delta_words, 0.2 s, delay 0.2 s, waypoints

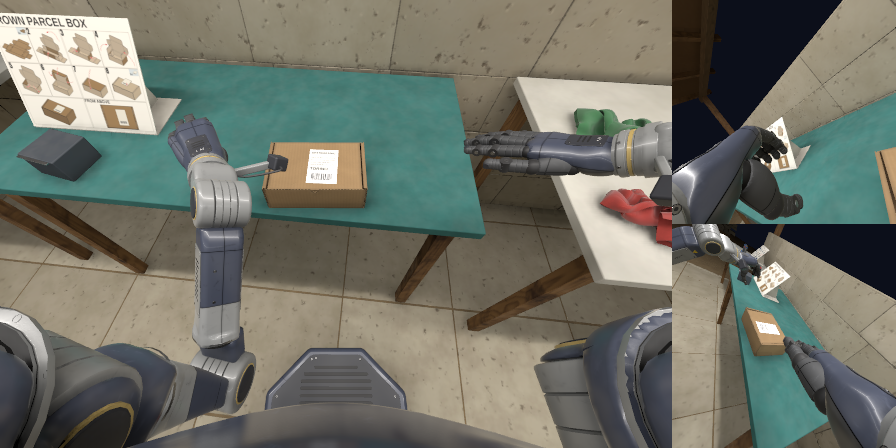R 298 365 296, -18 98 6, -70 -17 70, 30, tips 56 104 74, 27 144 97, 4 153 102, -18 144 97, -40 123 85. L -252 385 418, -32 77 56, 37 64 -67, 60, tips 15 -9 125, 21 -84 126, 4 -84 125, -12 -85 122, -28 -87 109. Base. Head 0 58. Camera 1368, 0 85 53, 100 0 0

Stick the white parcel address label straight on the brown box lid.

done
